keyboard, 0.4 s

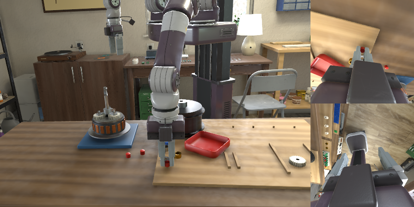R -195 165 1292, 0 100 0, -45 0 89, 94. L 16 377 629, 0 100 0, -100 0 6, 13. Base. Camera 412, -1 32 95, 100 4 0

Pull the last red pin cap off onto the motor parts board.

L> f11 x13
